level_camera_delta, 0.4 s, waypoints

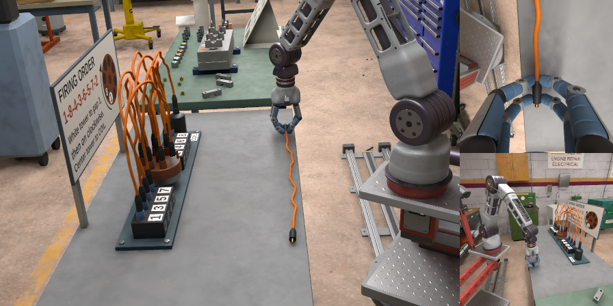R 129 744 1711, -2 100 1, -100 -2 2, 4, tips 18 -8 146, 18 11 146, -18 13 146, -18 -12 146. Base. Camera 773, -3 43 90, 100 8 0

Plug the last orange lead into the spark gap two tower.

R417475447467526532496t500524486i500467479m500465479r500534480 B500500500
